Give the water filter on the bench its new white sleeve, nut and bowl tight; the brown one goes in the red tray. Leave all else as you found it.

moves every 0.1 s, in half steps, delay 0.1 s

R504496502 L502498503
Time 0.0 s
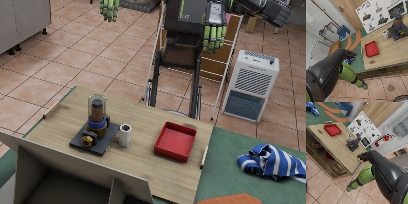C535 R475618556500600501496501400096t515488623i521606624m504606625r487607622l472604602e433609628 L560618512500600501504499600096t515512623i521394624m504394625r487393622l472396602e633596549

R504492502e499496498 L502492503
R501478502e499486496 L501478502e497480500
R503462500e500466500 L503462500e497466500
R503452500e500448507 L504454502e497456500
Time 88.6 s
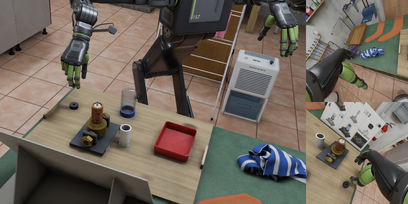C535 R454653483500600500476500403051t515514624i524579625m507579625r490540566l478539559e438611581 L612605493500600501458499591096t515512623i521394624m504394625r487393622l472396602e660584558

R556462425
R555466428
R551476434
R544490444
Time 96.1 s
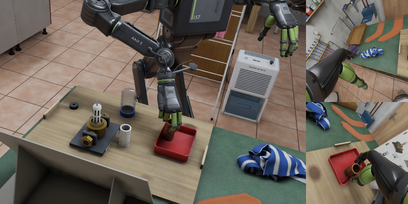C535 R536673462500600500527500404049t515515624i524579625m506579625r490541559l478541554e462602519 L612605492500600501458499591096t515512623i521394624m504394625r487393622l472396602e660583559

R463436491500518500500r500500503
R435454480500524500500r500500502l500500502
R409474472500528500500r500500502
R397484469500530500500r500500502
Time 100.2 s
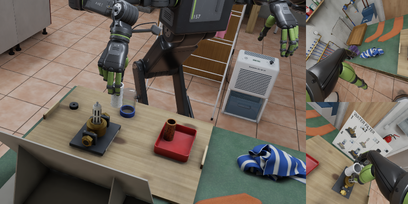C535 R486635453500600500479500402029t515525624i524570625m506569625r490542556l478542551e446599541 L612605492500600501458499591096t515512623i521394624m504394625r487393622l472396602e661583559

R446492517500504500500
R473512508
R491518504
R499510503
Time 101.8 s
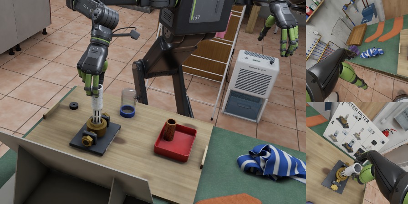C535 R472644457499600500475500403029t515525624i524570625m506569625r490543555l478542550e442602550 L612605493500600501458499591096t515512623i521394624m504394625r487393622l472396602e660584559

hold
R502496504
hold
R502500504
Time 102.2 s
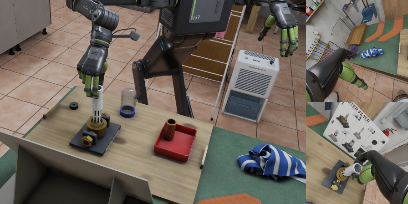C535 R472644457499600500475500403029t515525624i524570625m506569625r490543555l478542550e442602550 L612605493500600501458499591096t515512623i521394624m504394625r487393622l472396602e660584559

R499518503
R499538503499500498500
R499550503
R499554503
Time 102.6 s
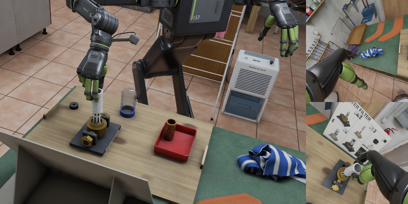C535 R472649457500600500475500403029t515525624i524570625m506569625r490543555l478542550e441602551 L612605493500600501458499591096t515512623i521394624m504394625r487393622l472396602e660584559

R500548504e501506497 Le499500498
R498536505
R497522504
R497512504
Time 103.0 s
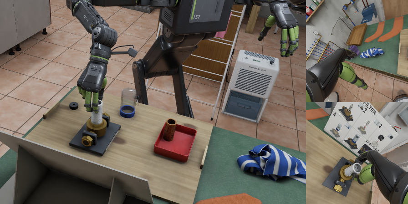C535 R472659457500600499475499403029t515525624i524570625m506569625r490543555l478542550e442603550 L612605492500600501458499591096t515512623i521394624m504394625r487393622l472396602e660584558

R499502503
hold
hold
Rt499520494i498488497m500491497
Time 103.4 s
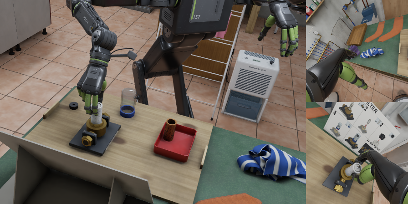C535 R472661457500600499475499403029t516526624i524570625m506569625r490543555l478542550e442603550 L612605493500600501458499591096t515512623i521394624m504394625r487393622l472396602e660584558

hold
Rt500515496i498491498m500493498
Rt500505499i500497499m500498499
R497498504501498502500t500499500i500501500m500501500
Rt500497500i501503500m500503500
R500496504500498500500t500495500i500505500m500505500
R502492504t500490500i500509500m500509500r500498504l500498503
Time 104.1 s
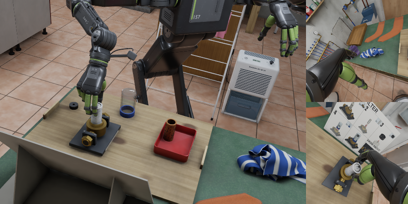C535 R471661457499600500476500403033t515523624i524572625m506571625r490543555l478542550e442603550 L612605493500600501458499591096t515512623i521394624m504394625r487393622l472396602e660584558

R503486501t500492500i499506500r500499503l500499503
R503472501500502500500r500498506l501498506
R502458504l501499503
R499442507500502500500
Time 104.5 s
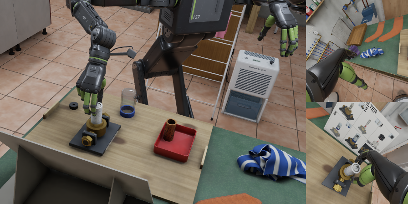C535 R471659457500600500476500403050t515515624i524579625m506579625r490542559l478540554e442603551 L612605493500600501458499591096t515512623i521394624m504394625r487393622l472396602e660584558

R492436517r500500502l500500502
R477454540r500500502
R461478563500498500500t500501500r500500504l500499503e486526564
R451500578t500507500i500497500m500498500r500500502
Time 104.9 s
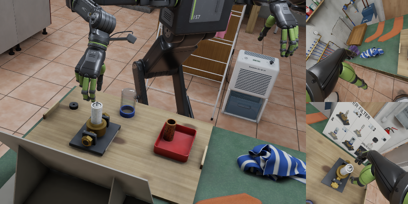C535 R469648461500600500475500403051t515514624i524579625m506580625r490541563l478540557e440604555 L612605492500600501458499591096t515512623i521394624m504394625r487393622l472396602e661584558

R446514583t500503500r500500502
R446520583t500508499i500496500m500496500r500500499l501500500
R448524582t500499500i500501500m500501500r499500500e503522596
R451536578498500501500i500501500m500500501e510524592
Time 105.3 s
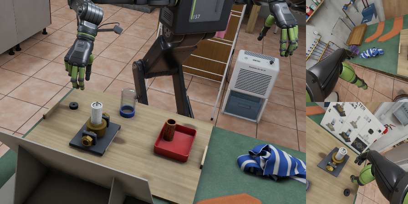C535 R457650478500600500475500403043t515519624i524576625m506577625r490541566l479539559e438609576 L612605493500600501458499591096t515512623i521394624m504394625r487393622l472396602e660584558

R454548572498498501500r500500501e515520584
R463566557e515518566
R475582541e513518538
R490584520e509518518
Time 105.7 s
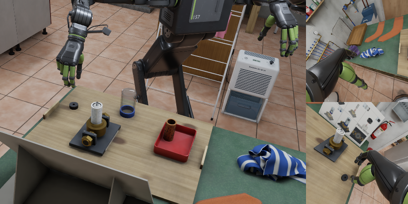C535 R446661494500600500477500403045t515518624i524577625m506577626r490540566l479539559e441614594 L612605493500600501458499591096t515512623i521394624m504394625r487393622l472396602e660584558

R498576505e504520500
R502554499
R503532501
R502518504
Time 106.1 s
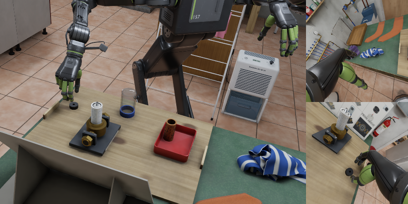C535 R444678496500600500477500403045t515517624i524577625m506577626r490540566l479539559e442618596 L612605493500600501458499591096t515512623i521394624m504394625r487393622l472396602e660584558

R501508502
R501502502
hold
hold
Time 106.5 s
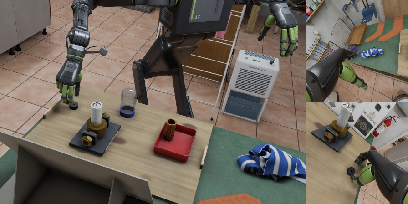C535 R444681496499600500477500403045t515517624i524577625m506577626r490540566l479539559e442619596 L612605493500600501458499591096t515512623i521394624m504394625r487393622l472396602e660584558

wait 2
R501512502
R504528503499500498500
R503530501
R501524502t500506500i500495500m500493499
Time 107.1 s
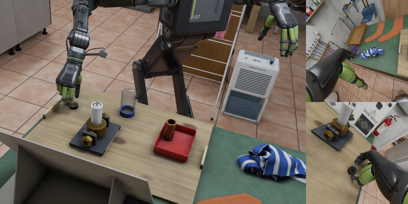C535 R445684496500600500477500403045t515517624i524577625m506577626r490540566l479539559e442620595 L612605493500600501458499591096t515512623i521394624m504394625r487393622l472396602e660584558

R501516502t500512500i500489500m500487499
R503508501i500489500m500488500
R503500501t500508500i500490500m500496500
Rt500500499i500501500
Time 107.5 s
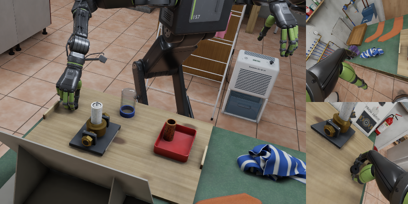C535 R445689496500600500477500403028t515525624i524568625m506567625r490540566l479539559e442621595 L612605493500600501458499591096t515512623i521394624m504394625r487393622l472396602e660584558

Rt501509498i499498499m500496498r500500499
R501500502t502517495i499494498m500492497r500500497l500500498
Rt502519495i499491498m499491497l501500497
Rt501519495i499490498m499490497r500500497
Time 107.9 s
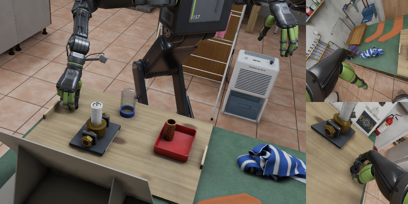C535 R445689496500600500477500403026t515526624i524568625m507567625r490540565l479539559e442621595 L612605493500600501458499591096t515512623i521394624m504394625r487393622l472396602e660584558

R501484502m500489496r500500497l501501497e501500502
R501462502501496502500t501519494r500500497e498488505
R500438500501480502500r500500497l500500498e490462502
R501420497499454503500i498491497r500500497l500500498e486440498
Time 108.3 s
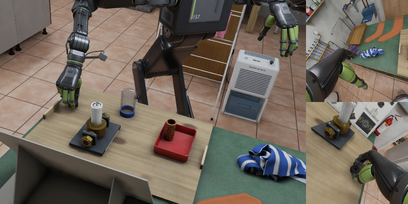C535 R445685496500600500478500402025t515527624i524567625m507566625r490540561l479540555e442620595 L612605493500600501458499591096t515512623i521394624m504394625r487393622l472396602e660584558

R507412488498434501500t502520494i498490497l500500498e486446484
R517416474498424501500t502522493m499489496r500501498l500501498e487472464
R528424460498418501500e487496435
R539430446498412501500r499501498l500501499e488502404
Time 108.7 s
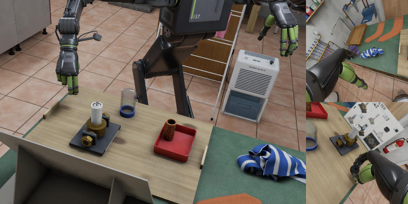C535 R447668493500600500523500403025t516527624i524567625m507566625r491541558l479540552e439610592 L612605493500600500458500591096t515512623i521394624m504394625r487393622l472396602e660584558

R547434436498406501500e493496377
R552440427498402501500e504482352
R556448425499402503500r500502499l500501499
R556450423499400503500
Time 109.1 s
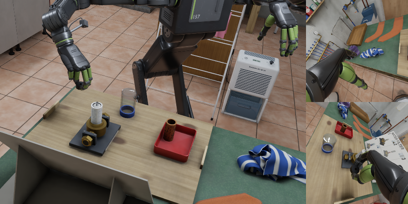C535 R456654479500600500581500441025t516527624i524567625m506566625r490541556l479541551e438609567 L612605493500600500458500591096t515512623i521394624m504394625r487393622l472396602e660584558

R556454423498404501500
R552462427498420501500
R543478442497444504500
R528500465497472504500
